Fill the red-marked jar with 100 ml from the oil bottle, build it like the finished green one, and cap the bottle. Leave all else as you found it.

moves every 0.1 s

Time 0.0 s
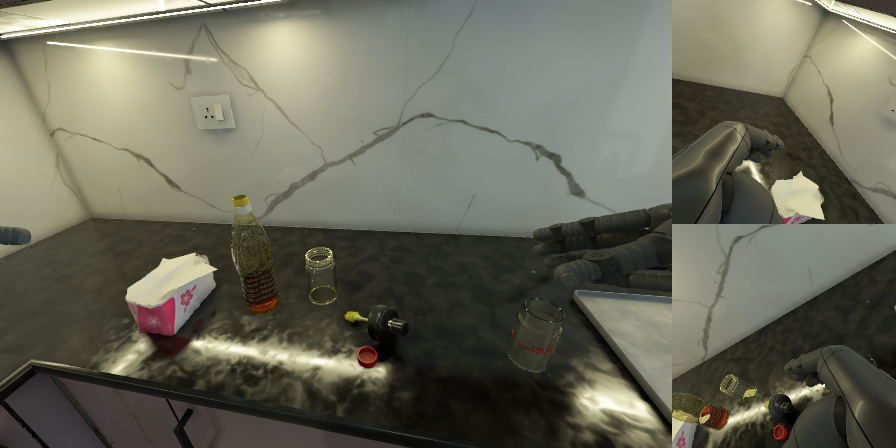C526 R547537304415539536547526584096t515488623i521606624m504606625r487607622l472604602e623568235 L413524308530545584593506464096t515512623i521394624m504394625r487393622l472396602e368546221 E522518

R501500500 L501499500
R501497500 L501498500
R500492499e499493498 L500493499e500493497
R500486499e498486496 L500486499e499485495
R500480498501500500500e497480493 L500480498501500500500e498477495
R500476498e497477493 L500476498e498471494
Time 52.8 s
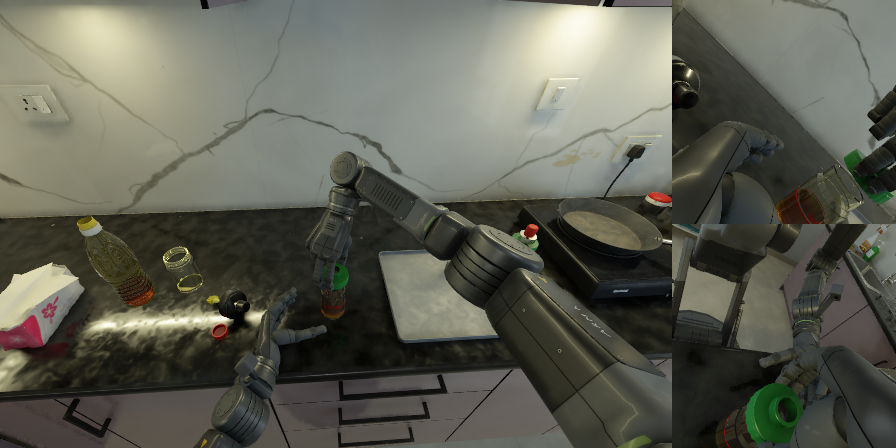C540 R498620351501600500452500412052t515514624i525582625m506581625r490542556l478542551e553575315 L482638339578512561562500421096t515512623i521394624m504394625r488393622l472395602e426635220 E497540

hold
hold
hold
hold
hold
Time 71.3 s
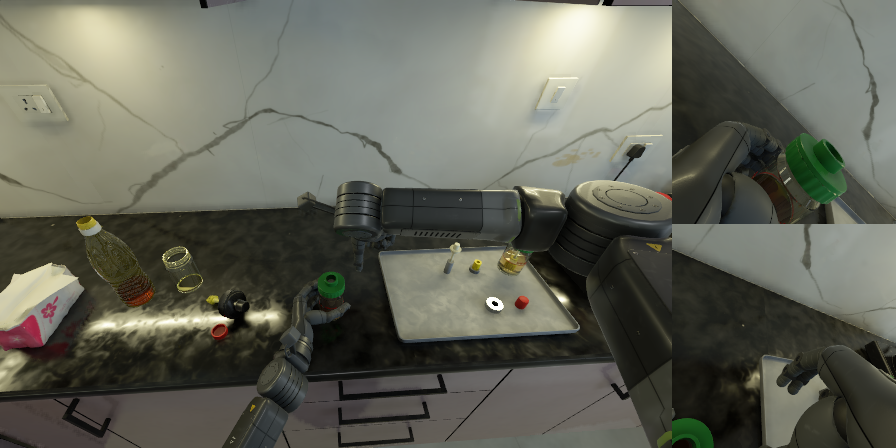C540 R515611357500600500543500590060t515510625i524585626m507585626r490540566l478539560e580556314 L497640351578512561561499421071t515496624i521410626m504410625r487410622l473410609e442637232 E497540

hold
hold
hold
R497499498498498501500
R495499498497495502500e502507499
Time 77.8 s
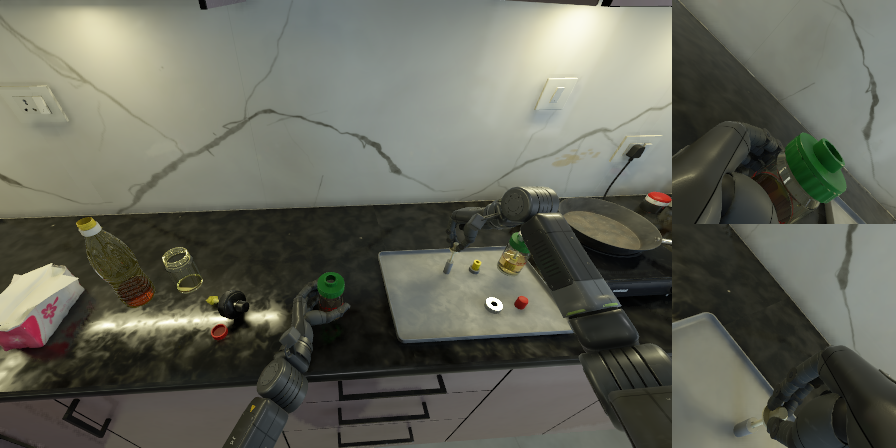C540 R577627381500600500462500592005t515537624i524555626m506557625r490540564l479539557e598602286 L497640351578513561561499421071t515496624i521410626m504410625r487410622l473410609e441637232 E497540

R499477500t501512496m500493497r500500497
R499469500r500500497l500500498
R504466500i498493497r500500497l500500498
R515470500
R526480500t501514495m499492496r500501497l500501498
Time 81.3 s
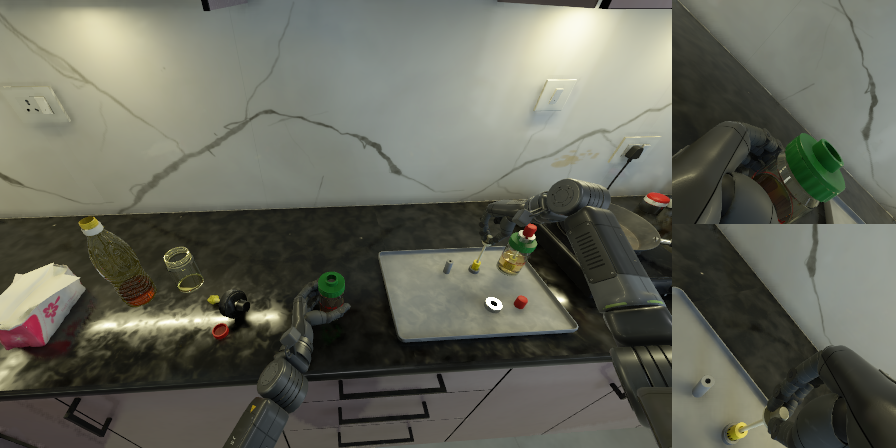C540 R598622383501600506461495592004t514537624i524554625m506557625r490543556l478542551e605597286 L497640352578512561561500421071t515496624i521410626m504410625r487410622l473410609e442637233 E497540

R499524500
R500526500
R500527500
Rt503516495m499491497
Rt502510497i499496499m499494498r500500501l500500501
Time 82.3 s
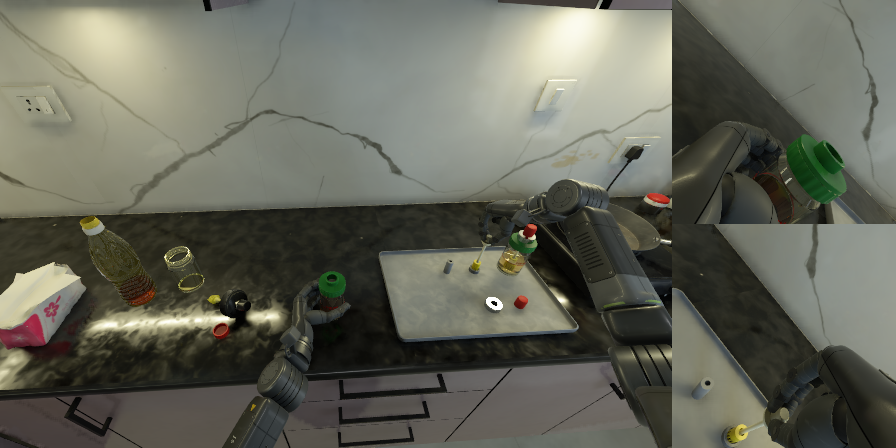C540 R598622383500600506461495592005t513535624i524553624m506557625r490542559l479541554e605597286 L497640352578512561561499421071t515496624i521410626m504410625r487410622l473410609e442637234 E497540

R501500498
R500490498t503514496i499496499m499493498r500500499
R499478499t502515495i498494498m499493497l500500499
R492465497503500501500i498492497m499492496r499501498
R480457492508500503500t501516495m500491496
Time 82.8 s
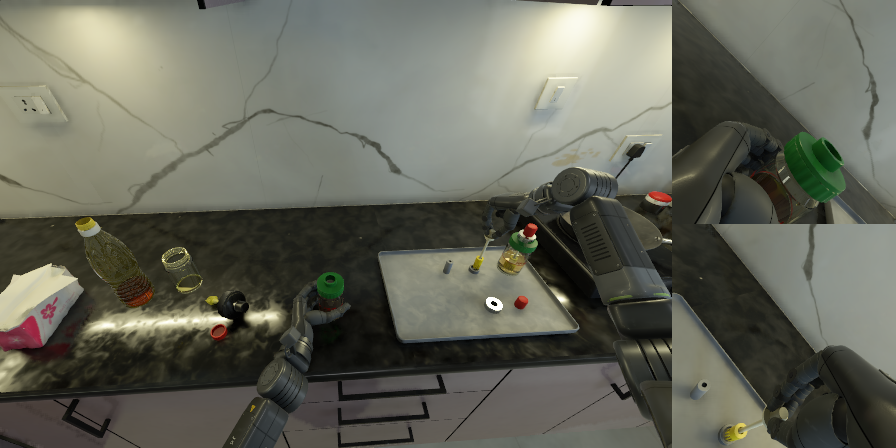C540 R596615381500600505461496592004t515536624i524554625m506557625r490542559l479541553e605594285 L497640351578513561561499421071t515496624i521410626m504410625r487410622l473410609e441637232 E497540

R468455486514500506500t501517494i498491496r500501498l500501499
R458454482519500509500
R451456479521499511500
R447458478522499511500
R444462478520499510500
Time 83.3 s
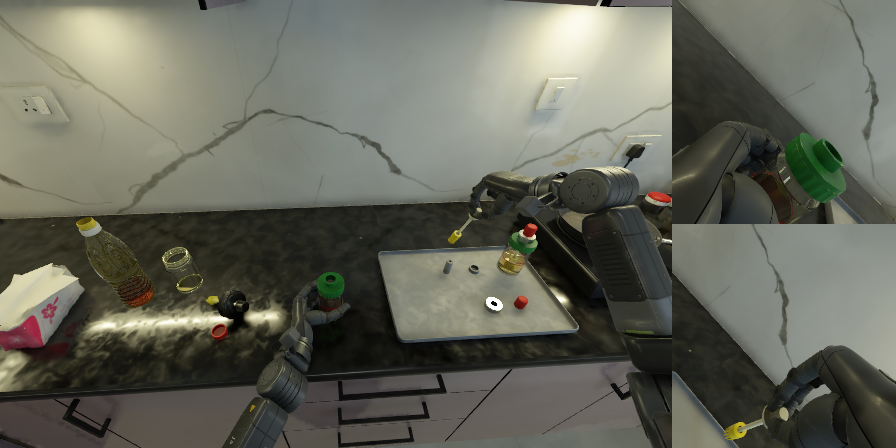C540 R576594375487593534463463585004t514536624i524553625m506557625r490543557l478542552e607602277 L497640351578512561561499421071t515496624i521410626m504410625r487410622l473410609e441637232 E497540

R441467479518500509500e481526492
R438475479513500507500e475524500
R435484478508500504500e471521506
R433491478502499501500e469513515
R431496479496499498500
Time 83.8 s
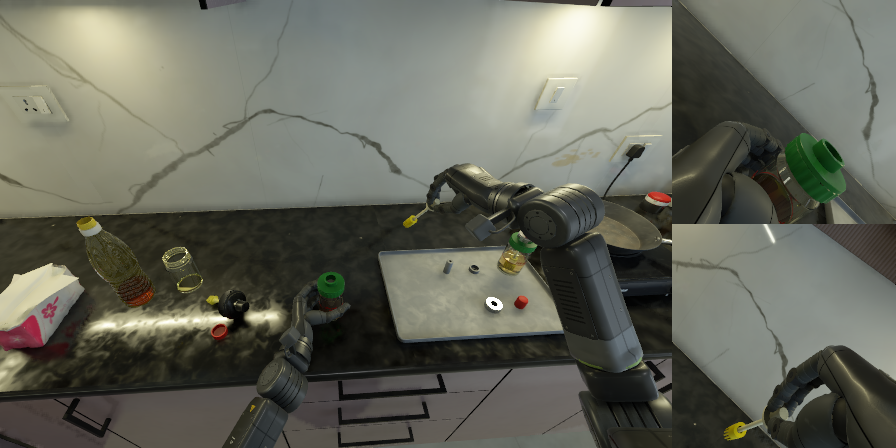C540 R547583365479583552468444576004t514536624i524553625m506557625r490543557l478542552e595613277 L497640351578512561561499421071t515496624i521410626m504410625r487410622l473410609e441637232 E497540

R431499481489500495500
R431500481482500492500
R431499482477500489500
R431499482474500488500
R437501484475500488500e447460544
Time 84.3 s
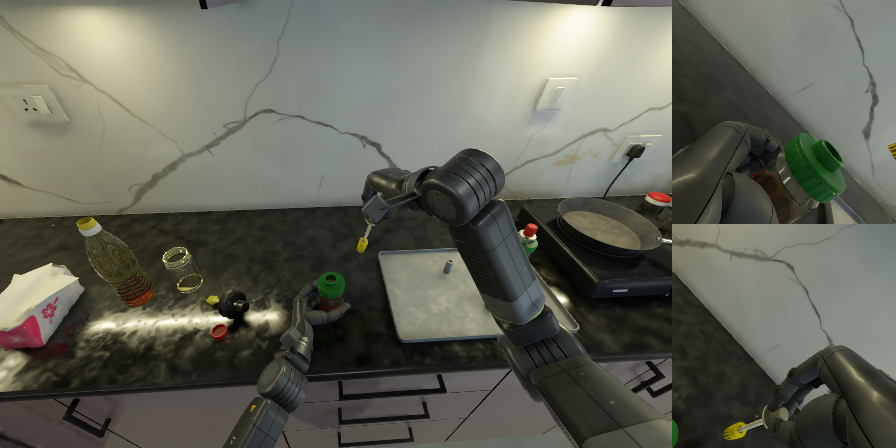C540 R514584355491596525462474589004t514536624i524553625m506557625r490543557l478542552e572603300 L497640351578512561561499421071t515496624i521410626m504410625r487410622l473410609e442637232 E497540

R446504485479500490500t500517494i498492497r499500499l500500499e463461532
R461508488486500493500e482469521
R474511491493500497500e495483510
R486511495e502493504
R494505497
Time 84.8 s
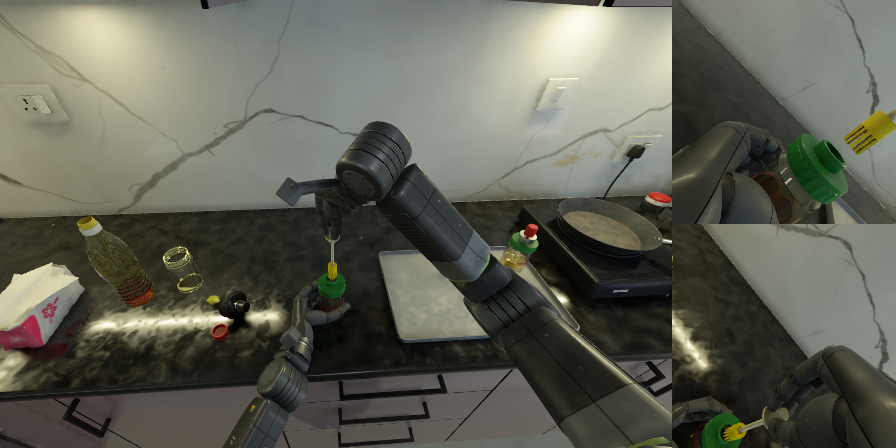C540 R496588349501600504461497592004t514536624i524553625m506557626r489543556l478542551e563591309 L497640351578512561561499421071t515496624i521410626m504410625r487410622l473410609e442637232 E497540

hold
hold
hold
hold
hold
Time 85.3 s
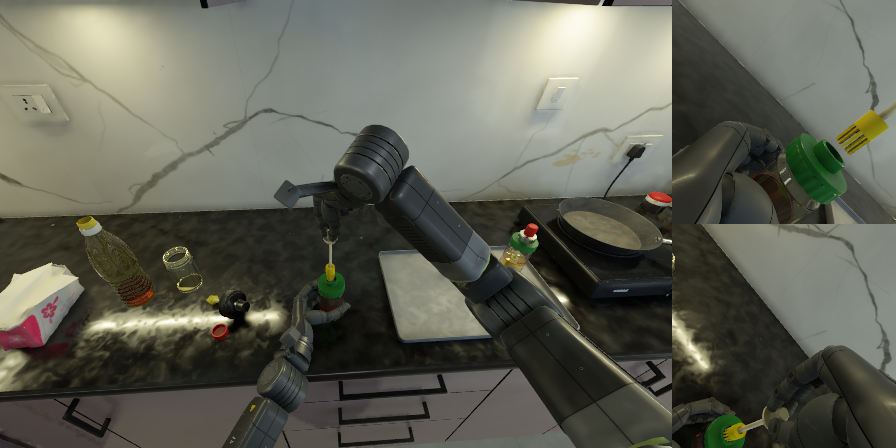C540 R496588349501600504461497592004t514536624i524553625m506557626r489543556l478542551e563591309 L497640351578512561561499421071t515496624i521410626m504410625r487410622l473410609e442637232 E497540

R501499499
R502500499
hold
hold
hold
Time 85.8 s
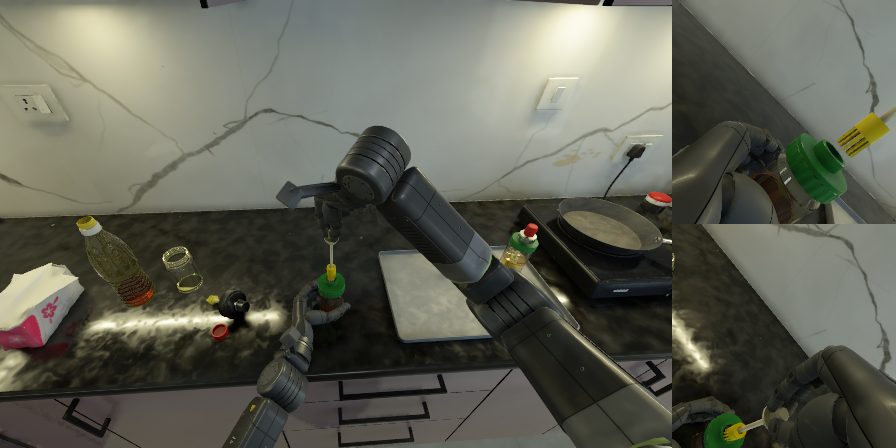C540 R496589349501600504461497592004t514536624i524553625m506557626r489543556l478542551e564591309 L497640351578512561561499421071t515496624i521410626m504410625r487410622l473410609e441637232 E497540

R498501500502500499500e502497501
R497504501503500498500e505496501
R498507501e507497500
R499509500501500499500e508498499
R500509500e507502498
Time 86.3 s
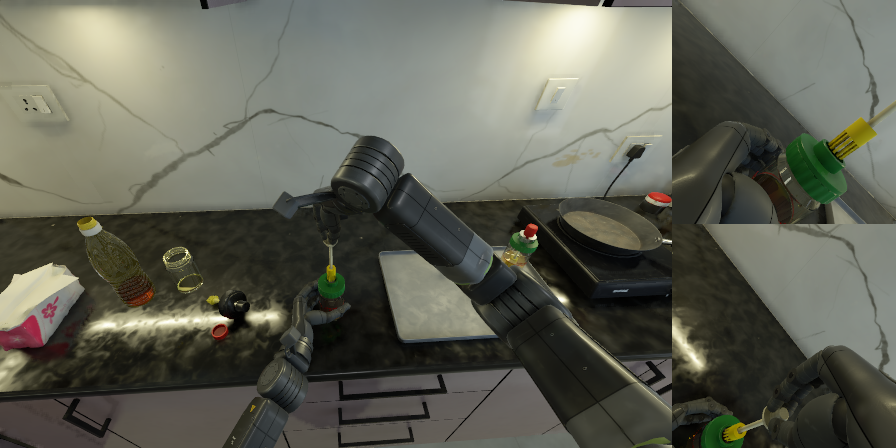C540 R496591350503600506461495592004t514536624i524553625m506557626r489543556l478542551e566590309 L497640351578512561561499421071t515496624i521410626m504410625r487410622l473410609e442637232 E497540

R500508499t500516494m499490495e504503498
R500505499
hold
hold
hold
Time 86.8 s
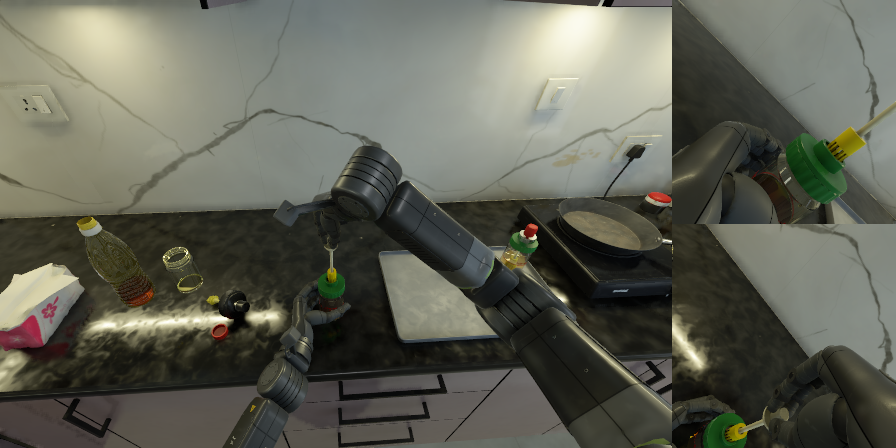C540 R496594350503600506461495592004t513536624i523553625m505557625r489543556l478542551e567591309 L497640351578512561561499421071t515496624i521410626m504410625r487410622l473410609e442637232 E497540

R500507499
R500516499
R500523499
R500525499
R500527499
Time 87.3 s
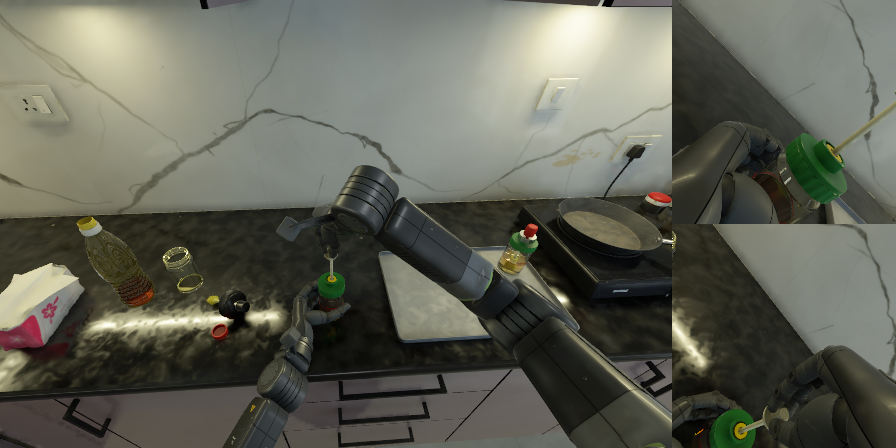C540 R496602350503600506461495592004t513536624i523553625m505557625r489543556l478542551e569595306 L497640351578512561561499421071t515496624i521410626m504410625r487410622l473410609e442637232 E497540

R500528499
R500527499
R500526500
R500523499
R500519500
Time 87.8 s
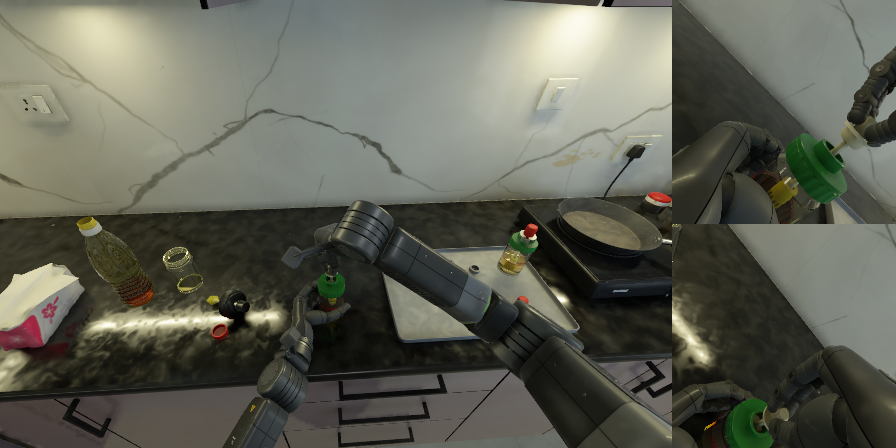C540 R496615350503600506461495592004t513536624i523553625m505557625r489543556l478542551e571602301 L497640351578512561561499421071t515496624i521410626m504410625r487410622l473410609e442637232 E497540

R500515499
R500511499
R500506499
hold
hold
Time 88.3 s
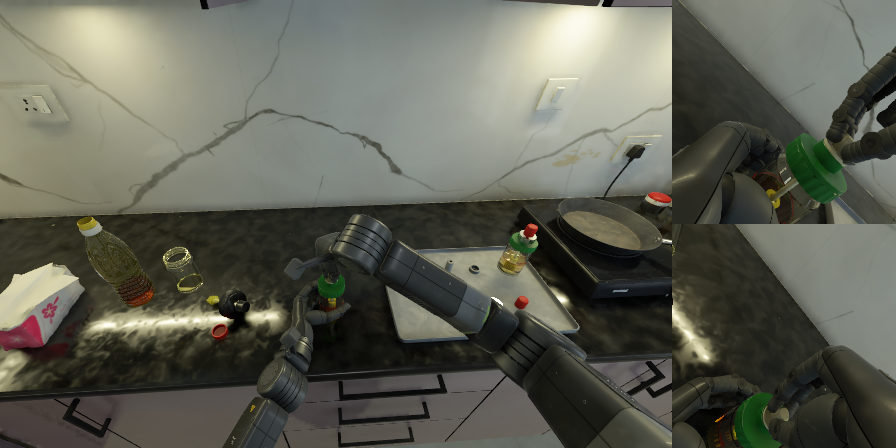C540 R496620350503600506461495592004t513536624i523553625m505557625r489543556l478542551e572604299 L497640351578512561561499421071t515496624i521410626m504410625r487410622l473410609e442637232 E497540

hold
hold
hold
hold
hold
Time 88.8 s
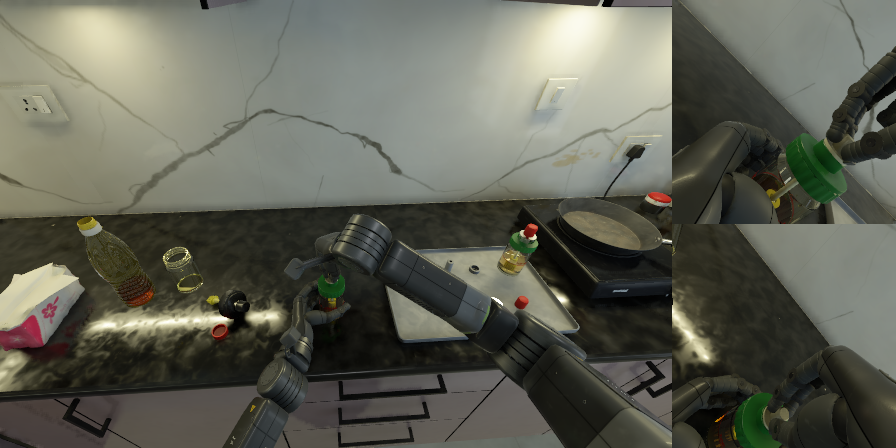C540 R496620350503600506461495592004t513536624i523553625m505557625r489543556l478542551e572604299 L497640351578512561561499421071t515496624i521410626m504410625r487410622l473410609e442637232 E497540

hold
hold
hold
hold
hold
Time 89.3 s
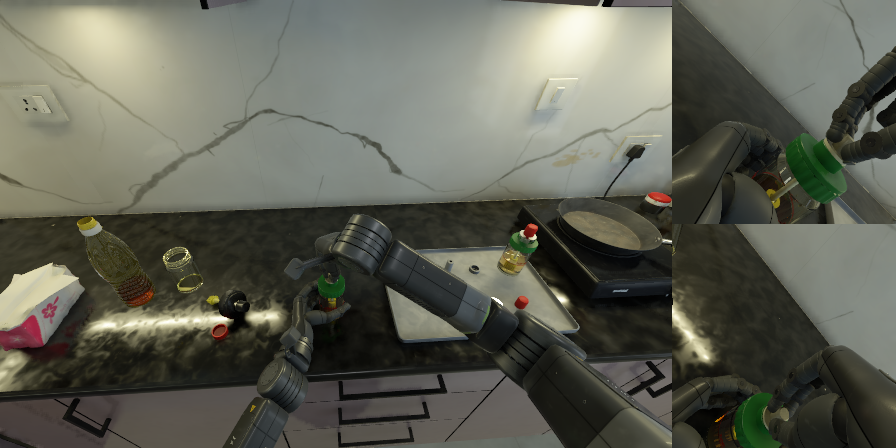C540 R496620350503600506461495592004t513536624i523553625m505557625r489543556l478542551e572604299 L497640351578512561561499421071t515496624i521410626m504410625r487410622l473410609e442637232 E497540

hold
hold
hold
hold
hold
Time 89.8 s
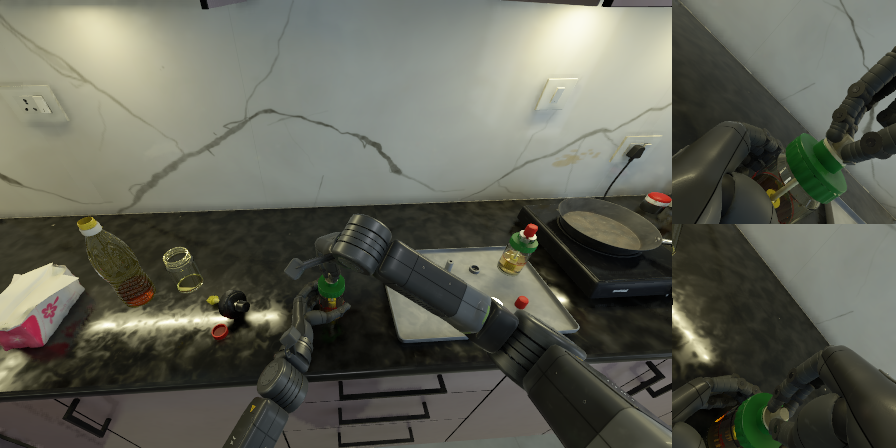C540 R496620350503600506461495592004t513536624i523553625m505557625r489543556l478542551e572604299 L497640351578512561561499421071t515496624i521410626m504410625r487410622l473410609e442637232 E497540

hold
hold
hold
hold
hold
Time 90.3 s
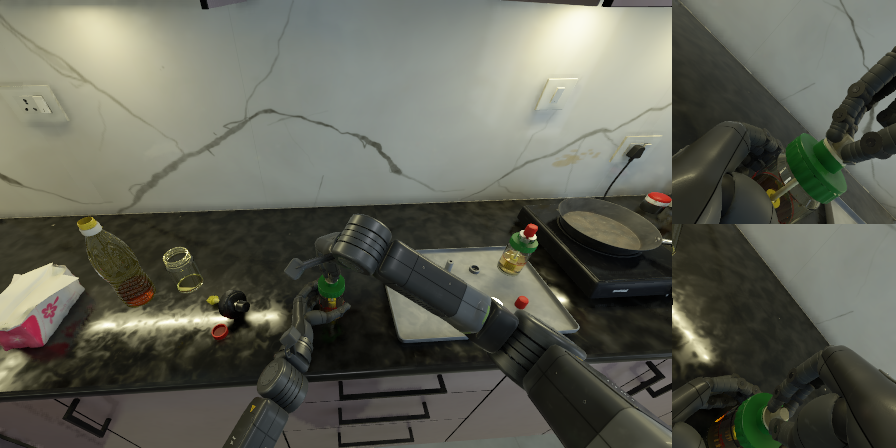C540 R496620350503600506461495592004t513536624i523553625m505557625r489543556l478542551e572604299 L497640351578512561561499421071t515496624i521410626m504410625r487410622l473410609e442637232 E497540

hold
hold
hold
hold
hold
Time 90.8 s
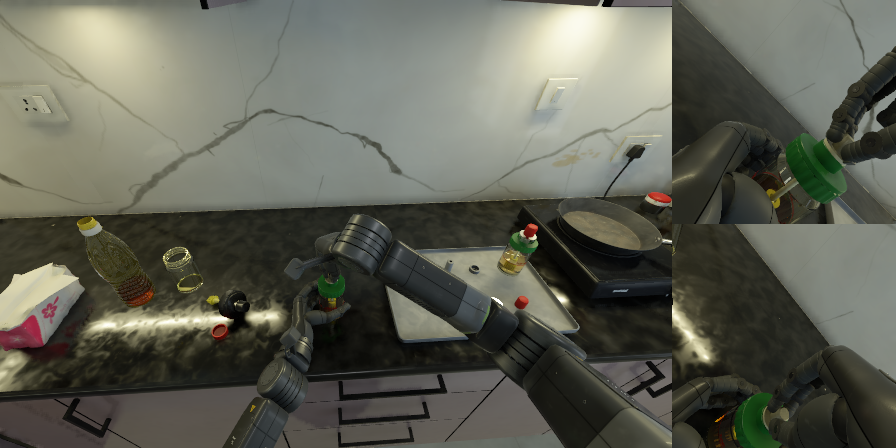C540 R496620350503600506461495592004t513536624i523553625m505557625r489543556l478542551e572604299 L497640351578512561561499421071t515496624i521410626m504410625r487410622l473410609e442637232 E497540

hold
hold
hold
hold
hold
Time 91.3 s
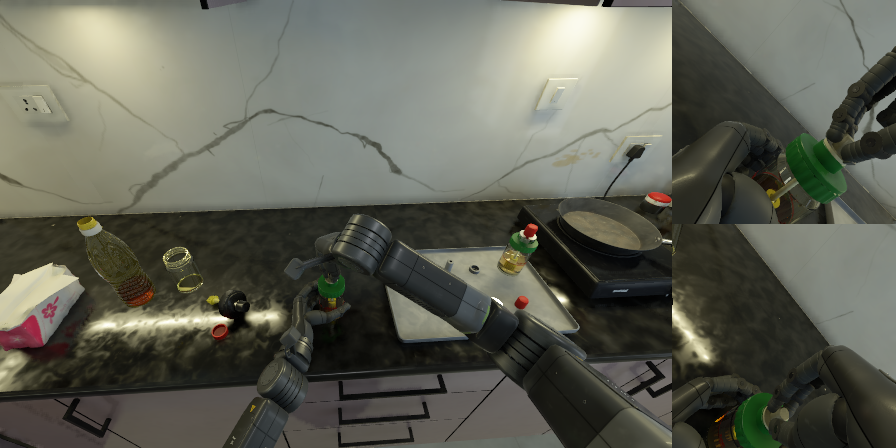C540 R496620350503600506461495592004t513536624i523553625m505557625r489543556l478542551e572604299 L497640351578512561561499421071t515496624i521410626m504410625r487410622l473410609e442637232 E497540

Ri498491496
hold
Rt500514495i498493497m500491496
Rt500506498i499497499m500496498
Rt501500500i500501500m500501500
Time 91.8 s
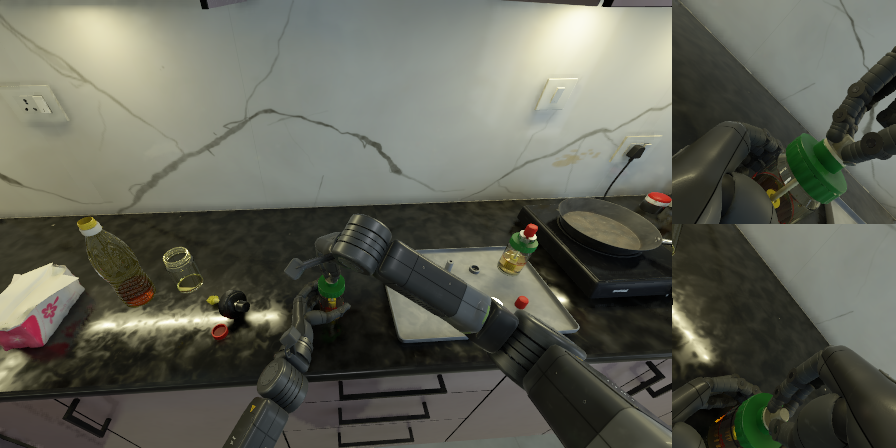C540 R496620350503600506461495592004t513536624i523553625m505557625r489543556l478542551e572604299 L497640351578512561561499421071t515496624i521410626m504410625r487410622l473410609e442637232 E497540

R500499499t500499500i500502500
Rt500499500i500502500m500502500
Rt500498500i500502500m500502500
R500499500t500496500i500505500m500505500
Rt501491500i501514500m500511500r500499504l500500503
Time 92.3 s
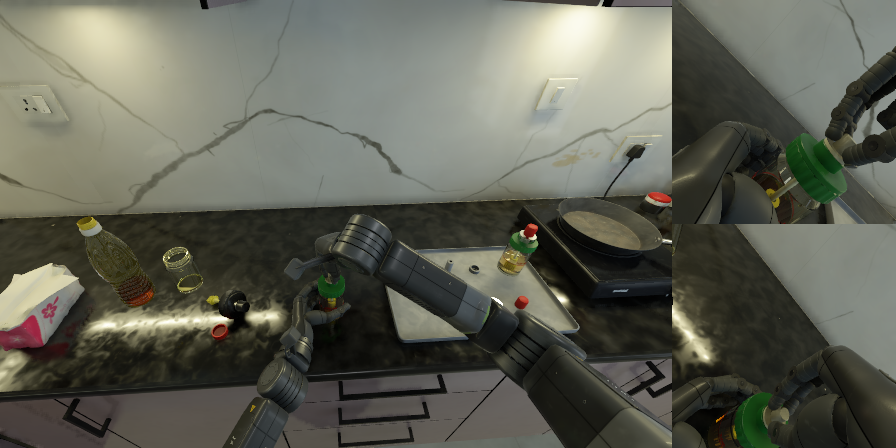C540 R496620350503600506461495592011t513533625i523556625m505561625r489543556l478542551e572604299 L497640351578512561561499421071t515496624i521410626m504410625r487410622l473410609e442637232 E497540

Rt501487500i500520500m500514500l501498505
Rt502483500i500521500m501517500r500498507l501497505
Rt501482500i500518500m501517500l501498504
Rr500501503l500500503
Rm500506500r500500502l500500502
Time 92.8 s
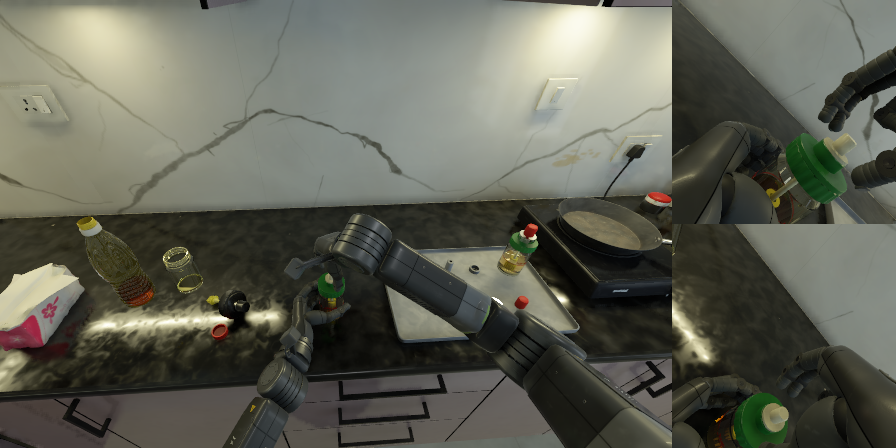C540 R496620350503600506461495592058t515511625i524583625m506584626r490541563l478539557e572604299 L497640351578512561561499421071t515496624i521410626m504410625r487410622l473410609e442637232 E497540

Rr500500502l500500502
hold
Rl501500501
Rr500500501
hold
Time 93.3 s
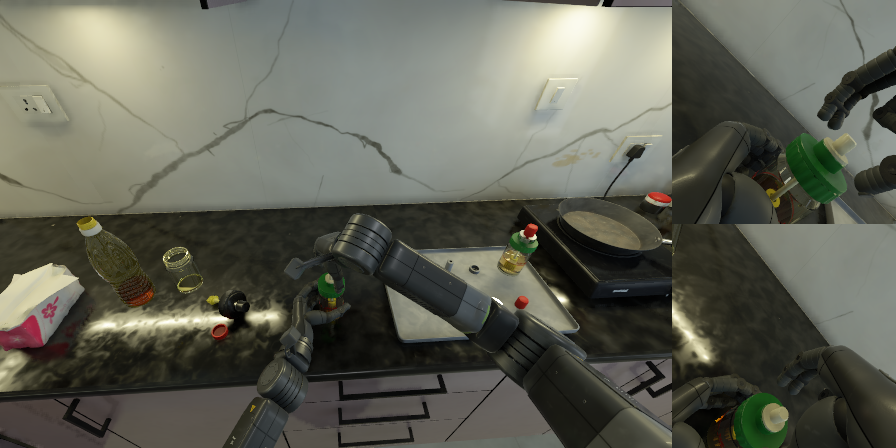C540 R496620350503600506461495592062t515508625i524585625m506585626r490541565l479539559e572604299 L497640351578512561561499421071t515496624i521410626m504410625r487410622l473410609e442637232 E497540

R500498499
hold
R500497499
R501489499
R503479499501500501500
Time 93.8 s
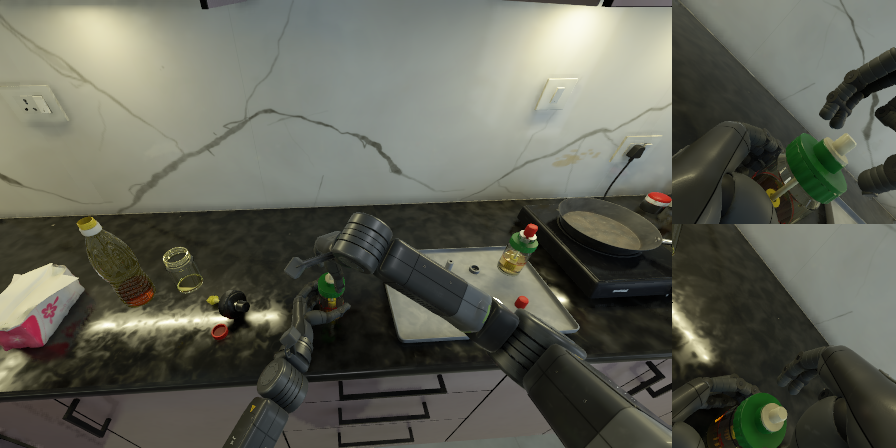C540 R496619350503600506461495592062t515508625i524585625m506585626r490541566l479539559e572604300 L497640351578512561561499421071t515496624i521410626m504410625r487410622l473410609e442637232 E497540

R516476499504497503500e520492500
R534482499508494506500
R553488498511491508500
R564493497513489510500
R568495497513489509500
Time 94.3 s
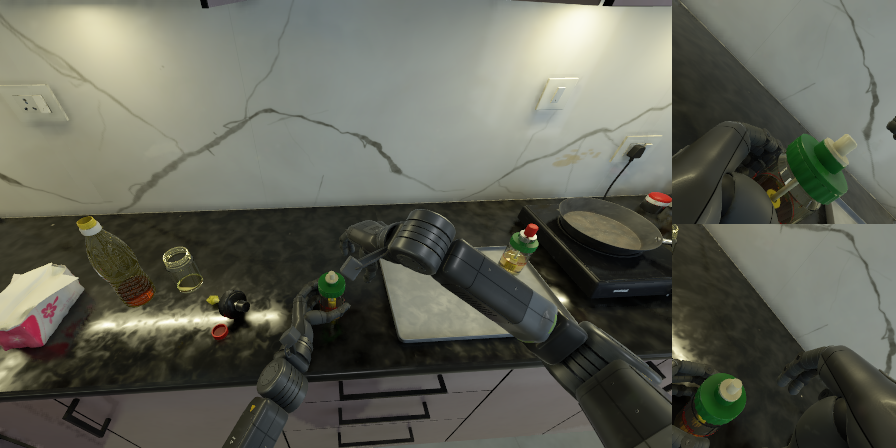C540 R513610350491598520452479585062t515508625i524585625m506585626r490541566l479539559e594602290 L497640351578512561561499421071t515496624i521410626m504410625r487410622l473410609e442637232 E497540

R569496497512488508500
R566496497509488505500
R565498499507489502500
R564502500504490498500
R563508501502490496500
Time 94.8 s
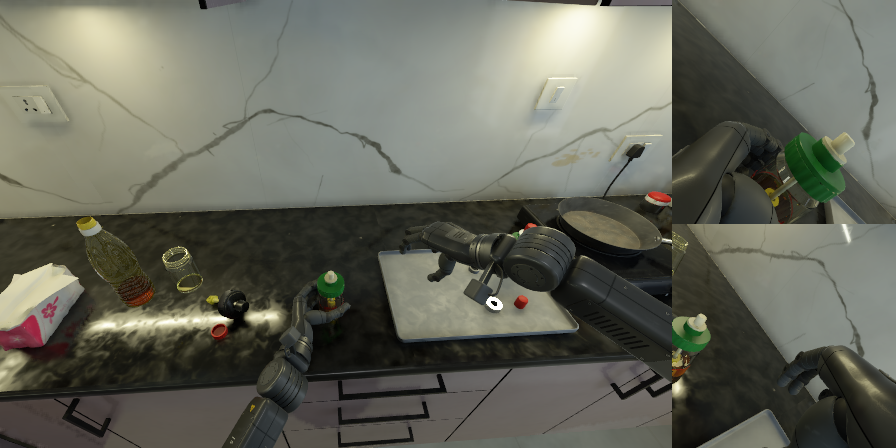C540 R545610349480593531439464571062t515508625i524585625m506585626r490541566l479539559e624587264 L497640351578512561561499421071t515496624i521410626m504410625r487410622l473410609e441637233 E497540

R562515501501490494500
R560522500500491493500
R557528500499491493500
R556531500498491493500
R553533500498491492500
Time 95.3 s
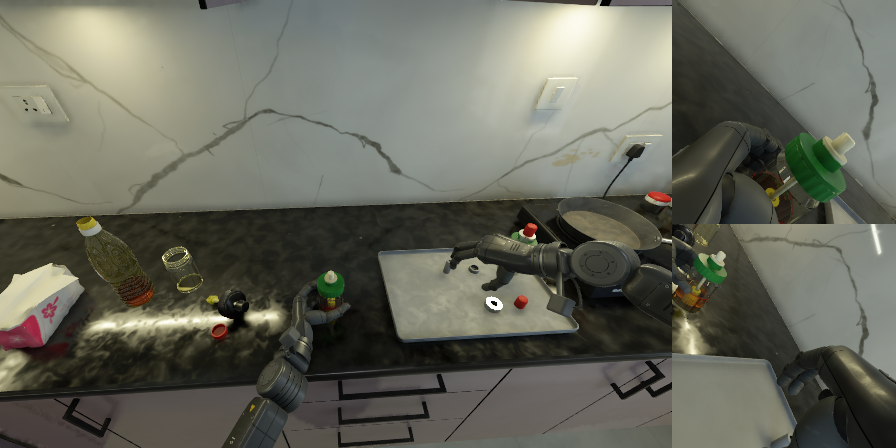C540 R575621349486595528426471560062t515508625i524585625m506585626r490541566l479539559e631574253 L497640351578512561561499421071t515496624i521410626m504410625r487410622l473410609e441637232 E497540

R549532500498492492500
R543530500498493493500
R536526500499494494500
R527520500499495495500
R519514500499497496500
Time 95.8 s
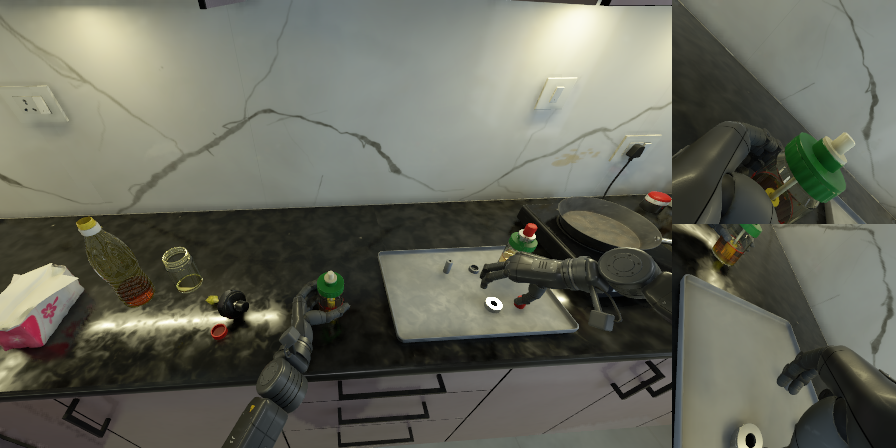C540 R596635349493597524417481552062t515508625i524585625m506585626r490541566l479539559e630578253 L497640351578512561561499421071t515496624i521410626m504410625r487410622l473410609e441637232 E497540

R510507500
R504503500
R500500500
hold
hold
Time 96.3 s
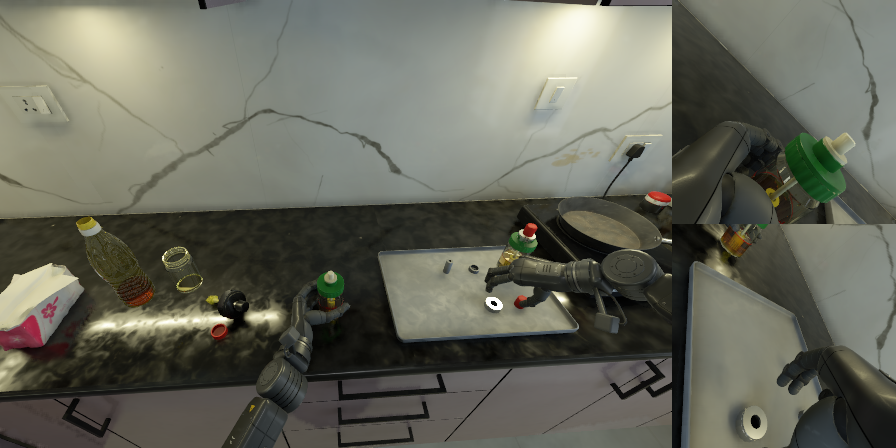C540 R599637349494597523416483551062t515508625i524585625m506585626r490541566l479539559e630579253 L497640351578512561561499421071t515496624i521410626m504410625r487410622l473410609e441637232 E497540

hold
hold
R498499501
hold
hold
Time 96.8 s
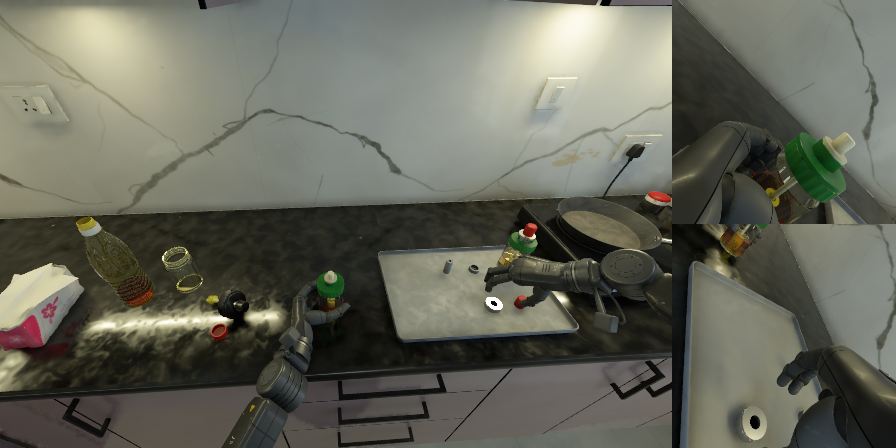C540 R599637349494597523416483551062t515508625i524585625m506585626r490541566l479539559e629579253 L497640351578512561561499421071t515496624i521410626m504410625r487410622l473410609e441637232 E497540

hold
R498504503495499498500t500504500i500495501m500495500
R497510506490499497500
R495515509486500497500t500504500i500496500
R496518509486500496500t500503500
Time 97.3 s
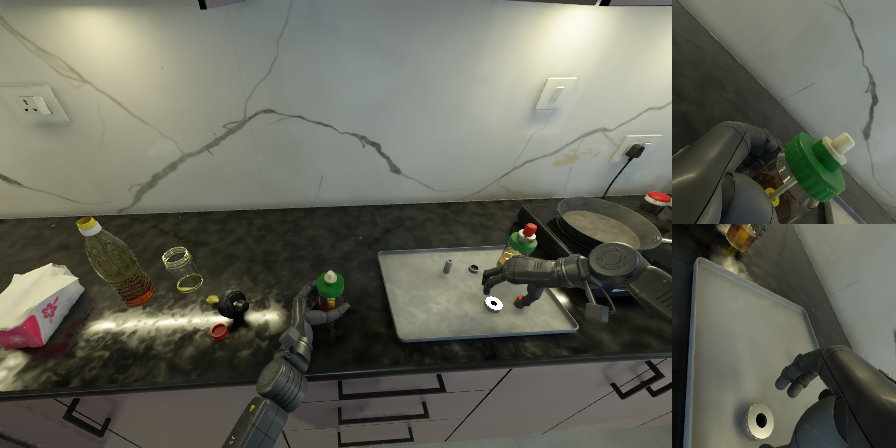C540 R598641351497599513415491552054t515512625i524580626m506581626r490541566l479539559e627583259 L497640351578512561561499421071t515496624i521410626m504410625r487410622l473410609e441637232 E497540

R496519507488500497500t501509499i499496499m500496499r500500498l500500498
R497518504492500497500t500501500i500499500m500499500r500499500l501500500
R498516501496500498500i500501500m500501500l500500501
R499512500m500502500r500500501l500500501
R500507500
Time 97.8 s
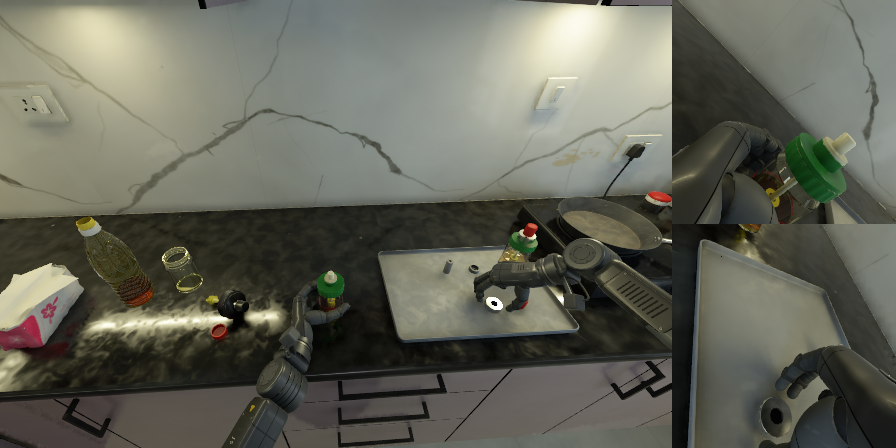C540 R598650352500600500415500553051t515514625i524580625m506580625r490540566l479539560e622588267 L497640351578512561561499421071t515496624i521410626m504410625r487410622l473410609e441637232 E497540

R499502500500500500500
hold
hold
Rt500506500i500495500m500495500
hold
